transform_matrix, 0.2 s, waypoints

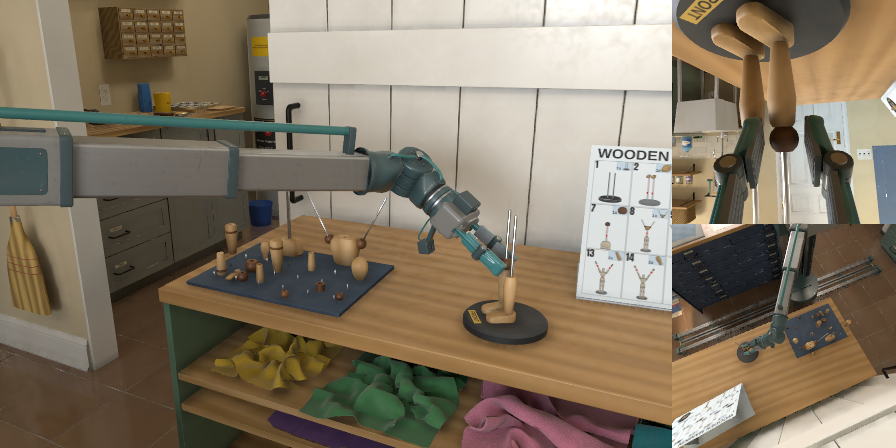R 726 -689 109, -17 -80 -57, 98 -22 1, 30. Base. Camera -230 -880 474, 84 45 -30, 46 -89 -2
matrix: 0.135 0.976 -0.170 0.726 0.555 -0.216 -0.804 -0.689 -0.821 0.014 -0.571 0.109; gripper: 0.030
base: 0.000 0.000 0.000

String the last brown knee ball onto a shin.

matrix: 0.137 0.976 -0.168 0.727 0.565 -0.216 -0.797 -0.681 -0.814 0.014 -0.581 0.113
